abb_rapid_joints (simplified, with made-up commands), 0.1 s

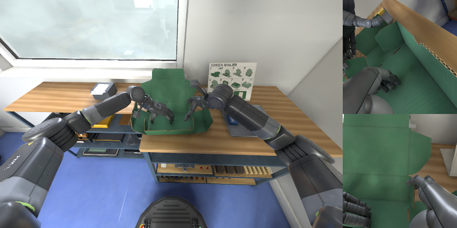R joints 63 37 -55 105 51 -74 82, 543 -77 85, -5 55 -83, 96 -21 -20, 96, tips 15 -37 107, 22 129 108, 3 132 107, -12 131 104, -31 125 83. L joints 74 30 -74 80 96 -63 -50, 529 54 15, 6 -1 -100, 0 100 -1, 90, tips 17 8 124, 21 -98 125, 4 -97 124, -12 -99 122, -28 -99 105. Torso joints 233. Base. Head 0 42. Camera 123 0 520, 68 0 -73, 0 -100 0
T_ROB_R: MoveAbsJ [62.8,36.6,-55.2,104.8,50.8,-73.7,82.0], v10, fine, tool0;
T_ROB_R: g_MoveTo 96.0;
T_ROB_R: Set_thumb [15.1,-36.5,106.5];
T_ROB_R: Set_index [22.2,128.8,108.0];
T_ROB_R: Set_middle [2.7,132.3,107.0];
T_ROB_R: Set_ring [-12.3,130.6,104.4];
T_ROB_R: Set_little [-31.0,125.1,83.3];
T_ROB_L: MoveAbsJ [74.2,30.1,-73.8,80.3,96.4,-62.6,-49.6], v10, fine, tool0;
T_ROB_L: g_MoveTo 90.3;
T_ROB_L: Set_thumb [16.8,7.6,123.8];
T_ROB_L: Set_index [21.1,-98.2,125.2];
T_ROB_L: Set_middle [4.2,-97.2,124.4];
T_ROB_L: Set_ring [-12.4,-98.9,121.7];
T_ROB_L: Set_little [-28.3,-98.8,105.3];
Set_torso [232.9];
Set_base [0.0,0.0,0.0];
Set_head [0.1,41.7];

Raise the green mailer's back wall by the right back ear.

T_ROB_R: MoveAbsJ [60.3,39.7,-56.9,112.5,45.2,-72.3,86.7], v400, fine, tool0;
T_ROB_R: Set_thumb [15.0,-36.7,106.3];
T_ROB_R: Set_index [16.2,127.3,108.1];
T_ROB_R: Set_middle [7.9,126.1,110.2];
T_ROB_R: Set_ring [-12.1,131.0,104.2];
T_ROB_R: Set_little [-31.1,125.3,83.2];
T_ROB_L: MoveAbsJ [72.9,30.2,-74.1,79.7,96.3,-61.8,-50.8], v100, fine, tool0;
T_ROB_L: g_MoveTo 87.2;
T_ROB_L: Set_thumb [14.6,3.0,124.0];
T_ROB_L: Set_index [20.9,-98.3,125.2];
T_ROB_L: Set_middle [4.0,-98.8,125.0];
T_ROB_L: Set_ring [-12.4,-98.8,121.7];
T_ROB_L: Set_little [-28.2,-98.8,105.6];
Set_torso [231.9];
